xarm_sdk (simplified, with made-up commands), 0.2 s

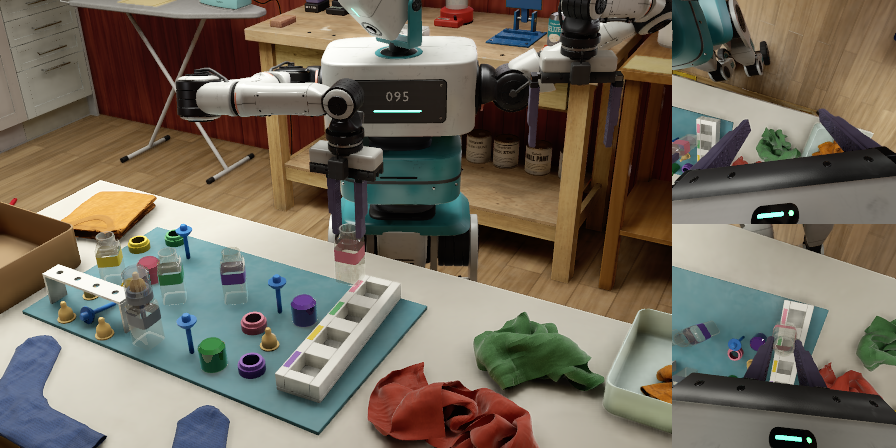R 408 -82 198, 0 -1 -100, 32 95 0, 37. L 288 333 331, 0 0 -100, 0 100 0, 128. Base. Camera 1699 81 916, -87 -13 -48, -12 99 -5
right.set_servo_cartesian([408.3, -82.0, 197.8, -179.8, 0.2, 161.6])
right.set_gripper_position(248)
left.set_servo_cartesian([287.9, 332.8, 330.7, 179.9, 0.0, 180.0])
left.set_gripper_position(850)
base.move(0.0, 0.0, 0.0)

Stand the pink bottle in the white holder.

right.set_servo_cartesian([394.0, -51.7, 180.8, -179.9, -0.3, 159.6])
right.set_gripper_position(225)
left.set_servo_cartesian([287.9, 333.0, 330.7, 180.0, 0.0, 180.0])
base.move(-0.2, 0.0, 0.0)
